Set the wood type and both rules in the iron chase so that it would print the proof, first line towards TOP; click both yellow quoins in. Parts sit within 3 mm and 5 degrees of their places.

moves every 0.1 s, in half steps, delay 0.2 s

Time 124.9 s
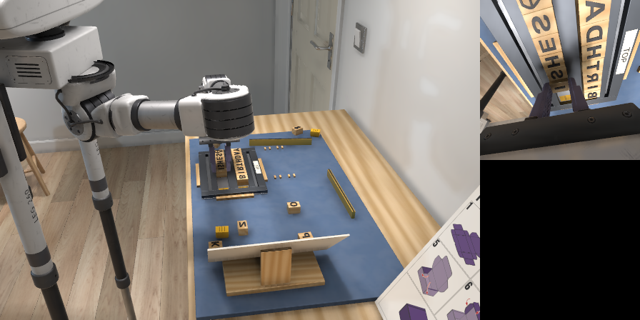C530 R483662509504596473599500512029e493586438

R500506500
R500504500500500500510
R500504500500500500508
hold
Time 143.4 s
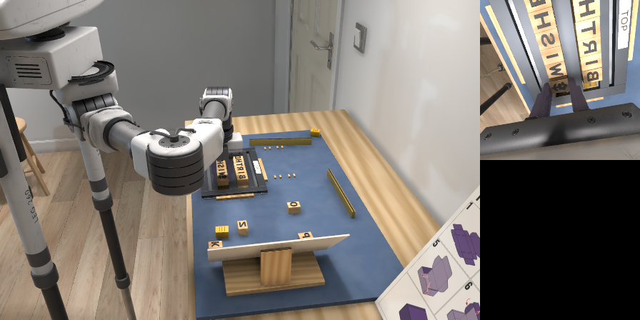C530 R484662497500600500599500512029e471596408

R499504503
R500506500
R500506500500500500510
R500504500500500500508
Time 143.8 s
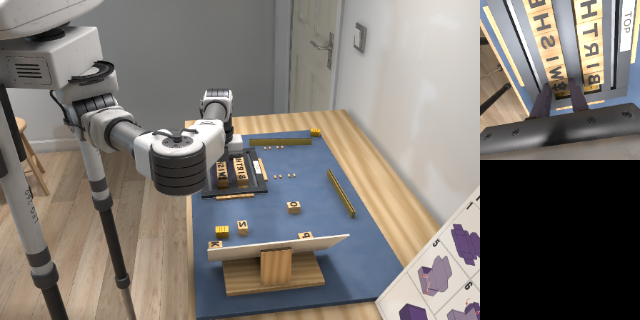C530 R484663498500600500599500512029e472596409

hold
hold
hold
hold
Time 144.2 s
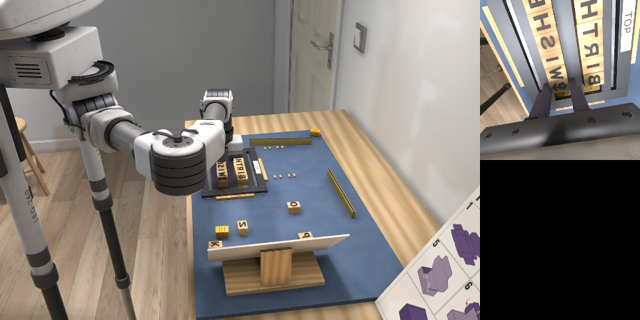C530 R484664498500600500599500512037e472596409

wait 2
R500490500
R502480499
R508470499
R518464497500500500484
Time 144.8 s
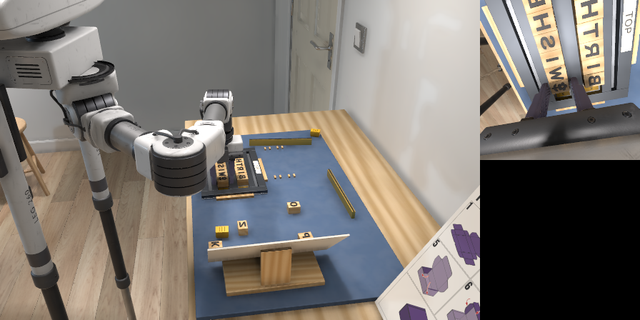C530 R484662498500600500599500512037e472595409

R545468496
R576476493
R600486492
R612496492e522506517
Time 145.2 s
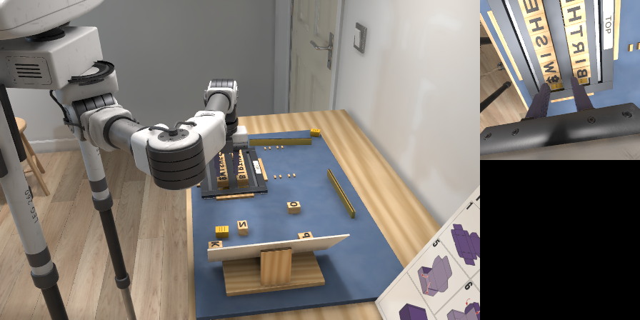C530 R491656497500600500599500512037e472592409

R616500490e526510522
R616502490499498498500e530510527
R618502490
R618500490
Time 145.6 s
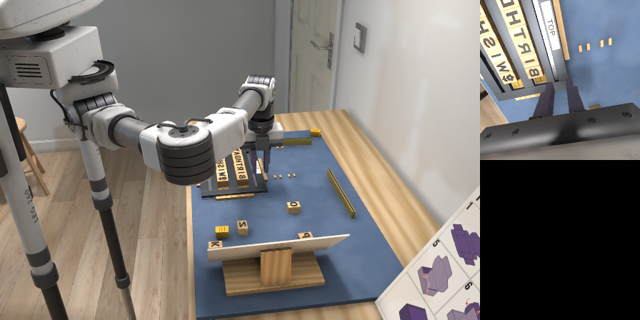C530 R516654495500600500599500512021e478594415

R618500490
R616502490
R610506491
R600510492
